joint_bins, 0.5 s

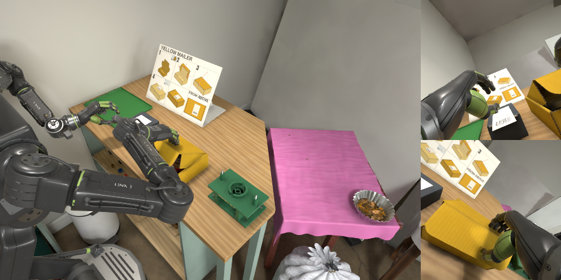R joints 61 40 -76 126 21 -89 78, 467 -105 150, 19 0 -98, 98 0 19, 57, tips 16 12 124, 21 83 125, 4 85 125, -12 82 122, -27 84 110. L joints 67 63 -122 133 -59 -75 131, 426 167 171, 77 -32 -55, -58 -3 -81, 30, tips 15 -24 124, 24 -69 125, 6 -70 125, -10 -41 66, -22 -40 60. Torso joints 469. Base. Camera 20 -778 883, 54 52 -67, 69 -72 0

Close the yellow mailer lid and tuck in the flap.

110 133 103 136 47 140 151 120 128 131 127 128 127 128 128 127 128 128 129 127 128 126 128 128 128 128 128 128 128 128 81 128 128 128 128 128 128 128 128 128 128 128 128 128 128 128 128 128 128 128
